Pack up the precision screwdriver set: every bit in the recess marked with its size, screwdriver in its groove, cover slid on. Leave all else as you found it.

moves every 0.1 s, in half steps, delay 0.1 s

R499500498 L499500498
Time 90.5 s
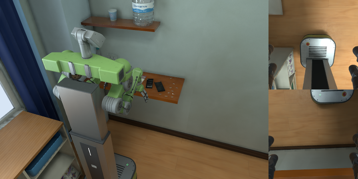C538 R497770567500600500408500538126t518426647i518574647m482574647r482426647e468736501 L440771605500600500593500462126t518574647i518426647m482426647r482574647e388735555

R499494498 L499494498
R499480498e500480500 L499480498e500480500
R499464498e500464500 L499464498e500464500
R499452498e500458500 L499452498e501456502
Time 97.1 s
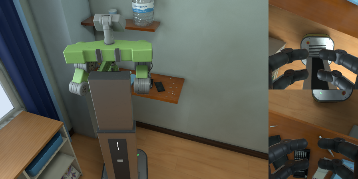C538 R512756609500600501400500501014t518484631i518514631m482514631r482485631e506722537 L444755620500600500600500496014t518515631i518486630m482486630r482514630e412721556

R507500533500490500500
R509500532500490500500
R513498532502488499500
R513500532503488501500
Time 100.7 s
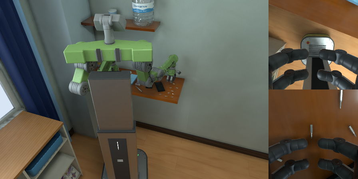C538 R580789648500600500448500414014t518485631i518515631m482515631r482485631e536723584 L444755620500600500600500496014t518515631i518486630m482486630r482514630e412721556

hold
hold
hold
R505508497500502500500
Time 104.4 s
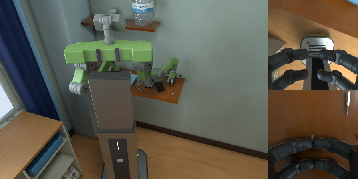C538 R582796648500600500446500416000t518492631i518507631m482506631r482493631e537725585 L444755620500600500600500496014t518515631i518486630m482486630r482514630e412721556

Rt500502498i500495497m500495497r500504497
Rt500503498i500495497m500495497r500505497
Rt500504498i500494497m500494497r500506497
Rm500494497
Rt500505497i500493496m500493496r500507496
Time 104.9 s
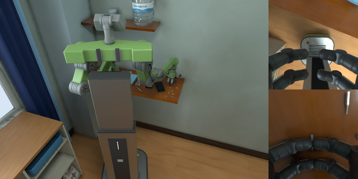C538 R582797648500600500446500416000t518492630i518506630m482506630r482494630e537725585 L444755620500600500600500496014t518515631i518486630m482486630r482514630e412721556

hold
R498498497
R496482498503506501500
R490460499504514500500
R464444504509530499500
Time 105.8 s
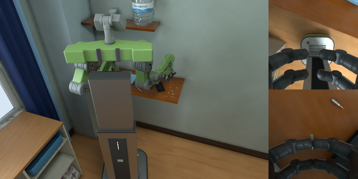C538 R569785650502599511421508439000t518492630i518506630m482506630r482494630e528729577 L444755620500600500600500496014t518515631i518486630m482486630r482514630e412720556

R392500520517554508500
R390502518518554510500
R390502518519554511500
R395506518519552514500
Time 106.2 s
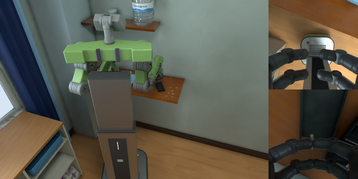C538 R545785655505597523403510478000t518492630i518506630m482506630r482494630e516737569 L444755621500600500600500496014t518515631i518486630m482486630r482514630e412720556

R404512514519548514500
R439520509514534510500
R472524504507518507500
R491516501
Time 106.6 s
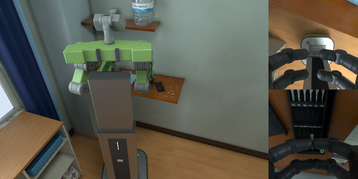C538 R526787659506594533401502512000t518492630i518506630m482506630r482494630e510742563 L444755620500600500600500496014t518515631i518486630m482486630r482514630e412721556

Ri500492495r500508496
R501500497501500502500
hold
hold
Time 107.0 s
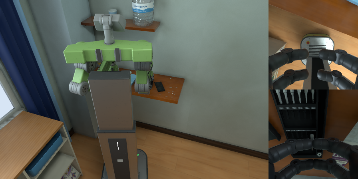C538 R525790659505594534401500515000t518492630i518506630m482506630r482494630e509743562 L444755621500600500600500496014t518515631i518486630m482486630r482514630e412721556

R504502500
R510508501500502500500
R507508500
R502506499
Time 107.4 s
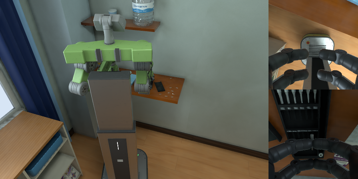C538 R526791659505594534401500516000t518492630i518506630m482506630r482494630e510743563 L444755620500600500600500496014t518515631i518486630m482486630r482514630e412721556

R500502496
R498498494t500504498i500494496m500494497r500506497
Rt500501499i500498499m500498499r500502499
Rt500499500i500501500m500501500r500499500
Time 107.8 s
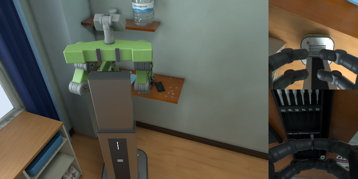C538 R526791659505594534401500516000t518492630i518506630m482506630r482494630e510743562 L444755620500600500600500496014t518515631i518486630m482486630r482514630e412721556

Rt500498500
R499500498t500498500i500502500m500502500r500498500
Rt500497500i500505500m500504500r500496500
Rm500504500r500496500
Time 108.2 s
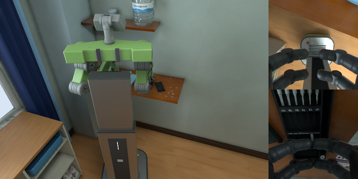C538 R526791659505594534401500516001t518490630i518507630m482507630r482492630e510743562 L444755620500600500600500496014t518515631i518486630m482486630r482514630e412721556

hold
Rm500502500
Rr500499500
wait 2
R493480497498494497500t500497500i500504500m500503500r500497500 L498500518500490500500
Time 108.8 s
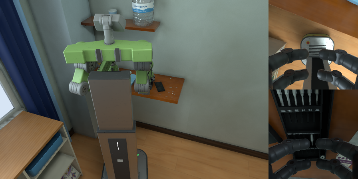C538 R526792659505594534401500516008t518488630i518511630m482512630r482488630e510743562 L444755620500600500600500496014t518515631i518486630m482486630r482514630e412721556

R482462498497488495500 L493500540500476500500
R447464499490474492500i500503500 L471500566500448500500
R411476498484460489500 L447500584502420499500
R392486498484454489500 L423502573502410499500
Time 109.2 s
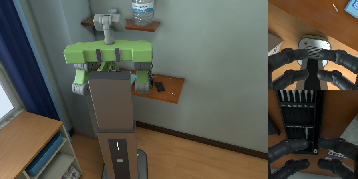C538 R521786658505595531400504505014t518485630i518515630m482514630r482486631e509741564 L441755629500600500599500517014t518515631i518486630m482486630r482515630e414720563

R386496497485452491500 L408502552502410499500
R386498497485450491500 L404502531501418502500
R388496496483450492500e467474538 L409500518501426502500
R390496495485452495500e466472539 L424500523501432502500
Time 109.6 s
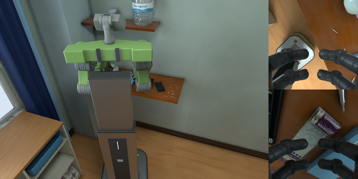C538 R496785658504598521406511468014t518485630i518515630m482515630r482485631e503738570 L423756643501600499567500574014t518515631i518486630m482486630r482515630e411721571

R391498497484452498500e462472541 L433500533501436502500
R391500497484450498500e457472544 L434500531501438502500
R392500498484450498500 L430500521501438502500
R394504497486452500500 L427500504501438502500
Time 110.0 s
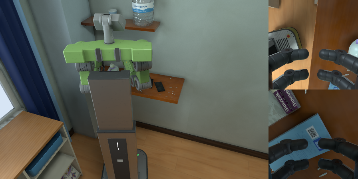C538 R475784657503599511421509439014t518485630i518515630m482515630r482485631e494732578 L408756648501600500529500596014t518515631i518486630m482486630r482515630e407721577

R402508496488456503500 L424500489501438502500
R435514495492470503500 L424500482501438502500
R471518495497484502500 L428500480500438500500
R492512495 L429498479500438500500
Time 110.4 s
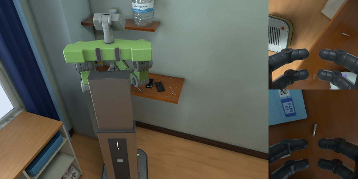C538 R451787657502600501449501414014t518485630i518515630m482515630r482485631e484726587 L389757649500600500475500597014t518515631i518486630m482486630r482515630e402722577

L430500476501438502500
L430500473499438503500
L431502471498438501500
L431502466500438500500
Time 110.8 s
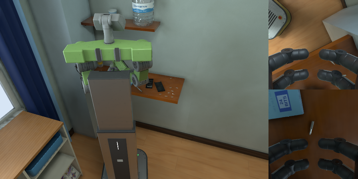C538 R450789657501600500451500413014t518485630i518515630m482515630r482485631e484726587 L373757644501600500433500574014t518515631i518486630m482486630r482515630e397723576

L431500463500438500500
L433500460498438501500
L437500457499438503500
L440502455499438503500
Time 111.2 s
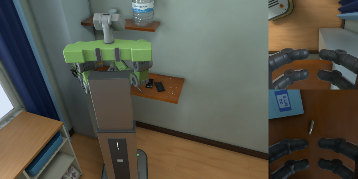C538 R450789657500600500451500413014t518485630i518515630m482515630r482485631e484727587 L358758636501600500406501534014t518515631i518486630m482486630r482515630e392723573

L442500454498440501500
L445500452500442500500
L451500453500446500500
L466500462498462501500
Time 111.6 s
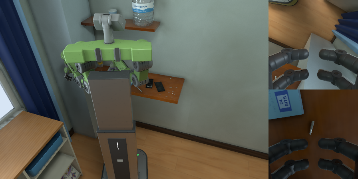C538 R450789657500600500451500413014t518485630i518515630m482515630r482485631e484727587 L344758627501600501401501488014t518515631i518486630m482486630r482515630e389724570

L481500474498482501500
L494500487
L500498496
L502498499501500502500
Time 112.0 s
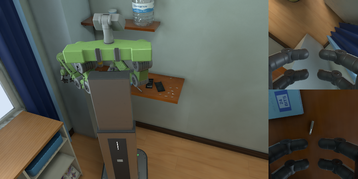C538 R450789657500600500451501413014t518485630i518515630m482515630r482485631e484727587 L339759621501600500405501470014t518515631i518486630m482486630r482515630e387724568

hold
Le505472497
hold
hold
R503500498 L505496497
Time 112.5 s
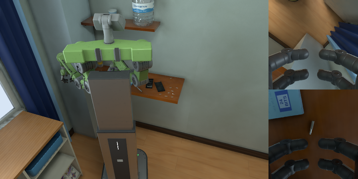C538 R450789657500600500451501413014t518485630i518515630m482515630r482485631e484726587 L338759621500600501405500470014t518515631i518486630m482486630r482515630e387724568

R505500497 Le507468496
L502496496
hold
hold
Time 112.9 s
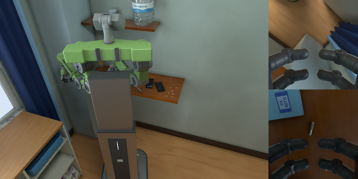C538 R450789657500600500451500413014t518485630i518515630m482515630r482485631e484727587 L339759621500600501405500470014t518515631i518486630m482486630r482515630e388724568

R502498499
R505502497 L503498498
R510508493
R515518493500498500500
R518530491
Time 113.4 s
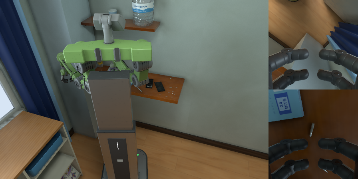C538 R451790656500600500451500413014t518485630i518515630m482515630r482485631e485727586 L339759621500600501405500470014t518515631i518486630m482486630r482515630e388724568

R515532490
R508524495498500501500
R503512498
R502504499
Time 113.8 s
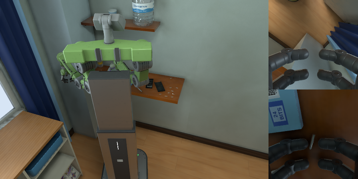C538 R454796655500600499451500413014t518485630i518515630m482515630r482485631e486730585 L339758621500600501405500470014t518515631i518486630m482486630r482515630e388724568

hold
Rt500503500i500497500m500498500r500502500
Rt500506500i500495500m500495500r500505500
hold
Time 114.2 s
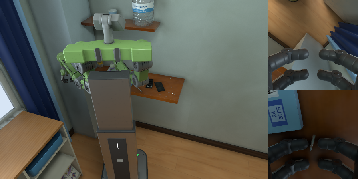C538 R453796655500600499451499413011t518487630i518514630m482514630r482486630e486730586 L339759621500600501405500470014t518515631i518486630m482486630r482515630e388724568

Ri500495500m500495500r500504500
Rt500503500i500495500m500495500r500504500
Ri500495500m500496500r500504500
Rt500503500i500495500m500496500r500504500
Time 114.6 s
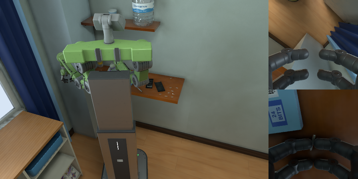C538 R453796655500600499451499413000t518492630i518508630m482507630r482492630e486730586 L339759621500600501405500470014t518515631i518486630m482486630r482515630e388724568

Rt500499500i500499500m500499500r500501500
Rt500501499i500497498m500497498r500503498
Rt500502498i500496497m500496497r500504497
Ri500496497
Rt500504498i500494497m500494497r500505497
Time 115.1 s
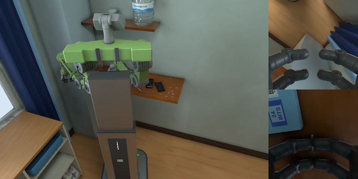C538 R453797655500600499451499413000t518492630i518507630m482506630r482493630e486730586 L339759621500600501405500470014t518515631i518486630m482486630r482515630e388724568

Ri500493496r500506497
Rt500505498i500492496m500493497r500507497
Rt500505497m500493496r500507496
R503496498
R503478498503506501500
R511458498506514501500
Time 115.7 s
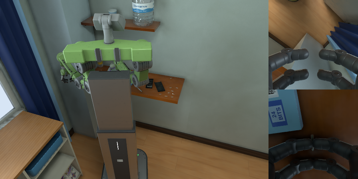C538 R454796655500600499451499413000t518493630i518507630m482505630r482494630e486730585 L339759621500600501405500470014t518515631i518486630m482486630r482515630e388724568

R540444500509528499500
R577444501512542500500
R603464500513548501500
R617488501513550501500
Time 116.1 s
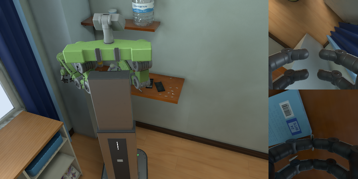C538 R462786656500600506435505425000t518493630i518506631m482505630r482494630e491731580 L339759621500600501405500470014t518515631i518486630m482486630r482515630e388724568

R621498503514550503500
R620500506515550505500
R619500504515548505500
R620500501515548505500
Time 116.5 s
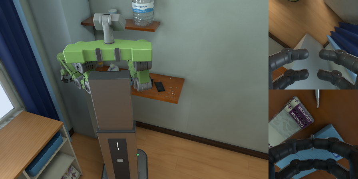C538 R488784657501599516411509455000t518493630i518506631m482505630r482494630e501736572 L339758621500600501405500470014t518515631i518486630m482486630r482515630e388724568

R620500501516548506500
R618502502515548509500
R615506502515546509500
R606512503515542509500
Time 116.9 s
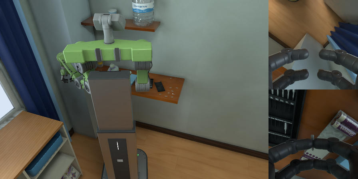C538 R514784658503596527401506491000t518493630i518506631m482505630r482494630e508740566 L339759621500600501405500470014t518515631i518486630m482486630r482515630e387724568

R569520500512530507500
R532524498507516503500
R509516499503506501500
R502504499
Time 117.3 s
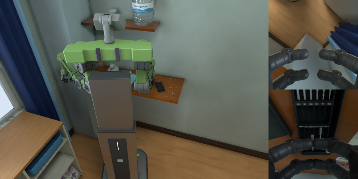C538 R530789659504594534401500514000t518493630i518506631m482505630r482494630e511743563 L339758621500600501405500470014t518515631i518486630m482486630r482515630e387724568

hold
hold
R501506497499502498500
R500512496
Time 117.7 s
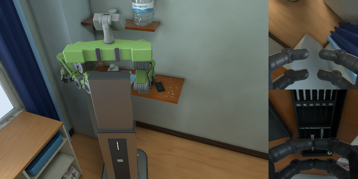C538 R530789659505594534401500515000t518493630i518506631m482505630r482494630e511743563 L339759621500600501405500470014t518515631i518486630m482486630r482515630e388724568

R500510496502502499500
R501506497
R501502494
Rt500504498i500494496m500495497r500505497
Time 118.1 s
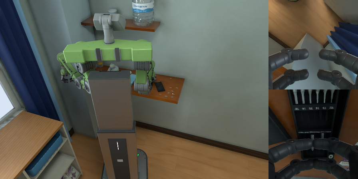C538 R530791659506594534401501517000t518493630i518506631m482505630r482494630e511744562 L339758621500600501405500470014t518515631i518486630m482486630r482515630e388724568

Rt500501499i500498499m500498499r500502499
R501500497t500499500i500501500m500501500r500499500
Rt500498500r500499500
Rt500498500i500502500m500502500r500498500
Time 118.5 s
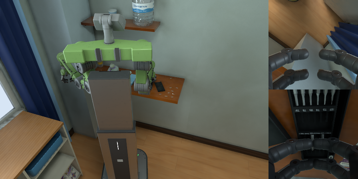C538 R530792658506594534401501517000t518492630i518507631m482506630r482493630e511744562 L339758621500600501405500470014t518515631i518486630m482486630r482515630e388724568

Rt500496500i500505500m500505500r500496500
Rt500497500
hold
hold
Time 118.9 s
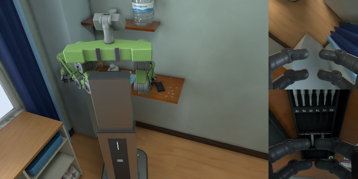C538 R530792658506594534401501516007t518488630i518511631m482510630r482489630e511744562 L339758621500600501405500470014t518515631i518486630m482486630r482515630e388724568

hold
R505480497497492499500t500498500i500503500m500503500r500497500
R515464490494482494500t500497500
R548464474488462489500m500503500
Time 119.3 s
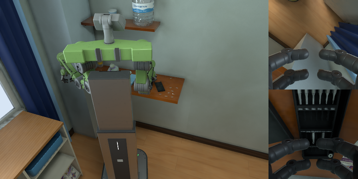C538 R531789658506594533401502512010t518487630i518513631m482513630r482487630e511743562 L339759621500600501405500470014t518515631i518486630m482486630r482515630e388724568

R577474457483442485500
R593486449480432484500
R598496449479430485500
R600498448480428487500r500499500
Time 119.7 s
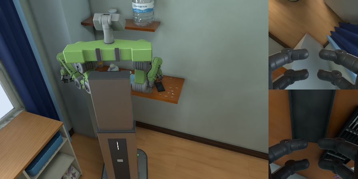C538 R547784649504597523406511468014t518485630i518515631m482515630r482486630e515739564 L339759621500600501405500470014t518515631i518486630m482486630r482515630e387724568

R598498446479428490500
R597498447480428491500
R595500448481430493500
R593504449482430495500
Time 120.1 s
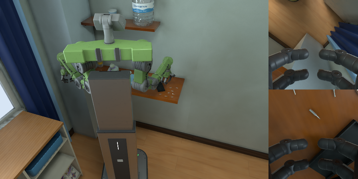C538 R569784637501599510438509422014t518485630i518515631m482515630r482485630e523734567 L339758621500600501405500470014t518515631i518486630m482486630r482515630e387724568

R585506455484436498500
R559514469489456498500e532472513 Le500502500
R528520484494476499500
R507514493497490499500
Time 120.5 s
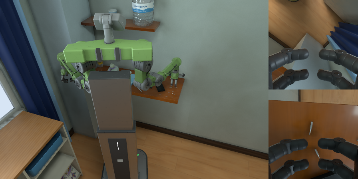C538 R583786629500600501471501404014t518485630i518515631m482515630r482485630e532727571 L339758621500600501405500470014t518515631i518486630m482486630r482515630e388724568

hold
hold
R499498498
hold
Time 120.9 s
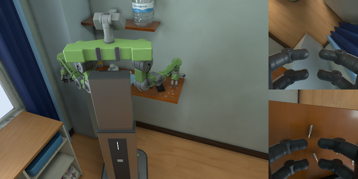C538 R584788628500600500476500403014t518485630i518515631m482515630r482485630e533727571 L339758621500600501405500470014t518515631i518486630m482486630r482515630e388724568

hold
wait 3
R502506499
R506516501502498499500
R510528501
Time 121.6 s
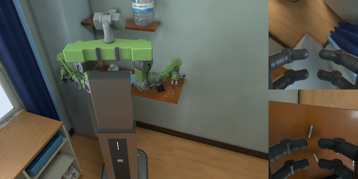C538 R585789629500600500476500403014t518485630i518515631m482515630r482485630e533727571 L339758621500600501405500470014t518515631i518486630m482486630r482515630e388724568

R511536498
R506530498
R502518499500498500500
R499506498
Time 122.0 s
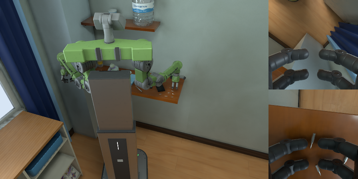C538 R587796629500600500476500403014t518485630i518515631m482515630r482485630e534729572 L339758621500600501405500470014t518515631i518486630m482486630r482515630e388724568

hold
hold
Rt500503501i500498501m500498501r500502501
Rt500505500i500495500m500496500r500504500
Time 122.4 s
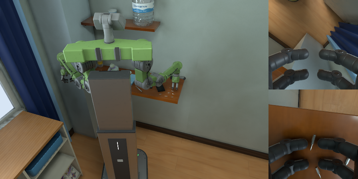C538 R587797629500600500477500403014t518485630i518514630m482515630r482485630e534729572 L339758621500600501405500470014t518515631i518486630m482486630r482515630e388724568

R501502497m500495500r500505500
Rt500504500i500495500m500495500r500505500
Rt500503500i500495500m500496500r500504500
Rt500503500m500496500r500504500
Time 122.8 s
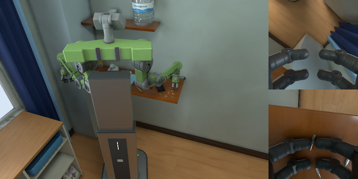C538 R587797629500600500477500403004t518490630i518510630m482510630r482490630e534729572 L339758621500600501405500470014t518515631i518486630m482486630r482515630e388724568

Rt500503500i500496500m500496500r500504500
Rt500499500i500499500m500500501r500500501
Rt500500499i500497498m500498498r500502498
Rt500502498i500495497m500496497r500504497
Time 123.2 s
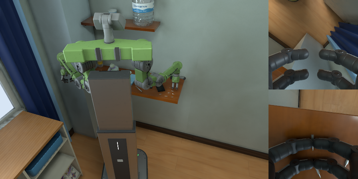C538 R587796629500600500477500403000t518492630i518507631m482507630r482493631e534729572 L339758621500600501405500470014t518515631i518486630m482486630r482515630e387724568

hold
Rt500503499i500495498m500496498r500505498
Rt500504498i500494497m500495497
Ri500493496m500494497r500506497
